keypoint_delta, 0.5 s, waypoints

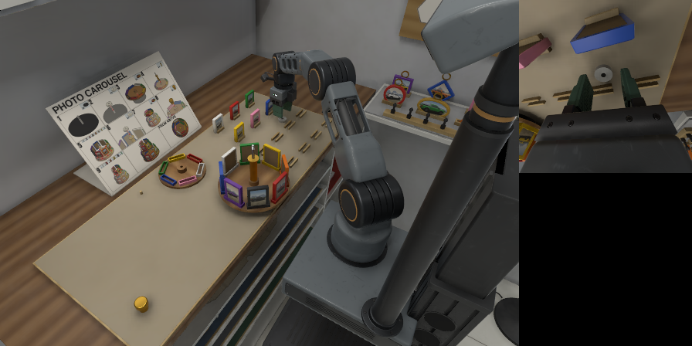R 79 717 1094, 0 100 0, 61 1 79, 46. Base. Camera 770, -1 69 72, 100 1 0

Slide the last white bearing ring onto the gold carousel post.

R502525493501500500501500500 B500500500
